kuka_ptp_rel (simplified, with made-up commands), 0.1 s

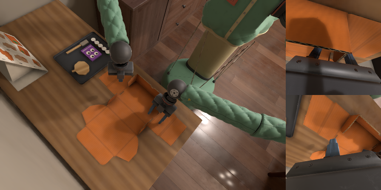R joints 97 44 -109 104 91 -75 14, 770 -196 106, 0 0 -100, -71 70 0, 0. L joints 74 35 -94 111 45 -77 82, 764 51 18, 47 -1 -88, 1 100 0, 64. Torso joints 621. Base. Camera 1078 120 866, -38 -21 -90, -67 74 11

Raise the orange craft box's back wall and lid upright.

R: PTP_REL {A1 -0.58, A2 -0.67, A3 0.40, A4 -2.02, A5 0.02, A6 0.09, A7 -5.17}
R: GRIP(0.3)
L: PTP_REL {A1 -0.16, A2 -0.03, A3 -0.09, A4 -0.11, A5 -0.20, A6 0.14, A7 0.05}
SET_torso({t1 2.7})
